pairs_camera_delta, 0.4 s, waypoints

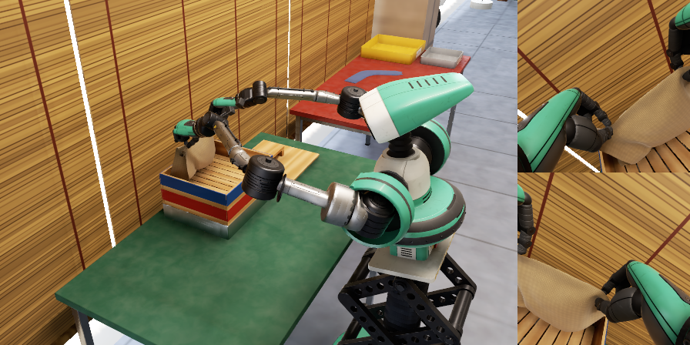R -165 -174 1874, -39 78 49, -84 -52 17, 0, tips 17 42 123, 16 56 124, 7 45 63, -10 43 55, -22 42 51. L -245 -97 1749, -21 63 75, 77 58 -27, 0, tips 16 -40 123, 19 -53 124, 6 -45 63, -10 -43 56, -22 -42 51. Base. Camera 1095, -1 -86 -51

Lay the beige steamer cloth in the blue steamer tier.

R: position x=+84 y=+98 z=+2 rotation rx=-5.7 ry=+4.9 rz=-11.9 thumb thumb_x=+1 thumb_y=+19 thumb_z=-8 index index_x=+3 index_y=-17 index_z=-7 middle middle_x=+0 middle_y=+0 middle_z=+0 ring ring_x=+0 ring_y=+0 ring_z=+0 little little_x=+1 little_y=-1 little_z=+1 | L: position x=+88 y=+104 z=+2 rotation rx=-8.4 ry=+7.5 rz=-9.0 thumb thumb_x=+1 thumb_y=-19 thumb_z=-8 index index_x=+1 index_y=+17 index_z=-9 middle middle_x=+0 middle_y=+0 middle_z=+1 ring ring_x=+0 ring_y=+0 ring_z=+0 little little_x=+0 little_y=+0 little_z=+0 | base forward=+0 left=+0 turn_left=+0.0
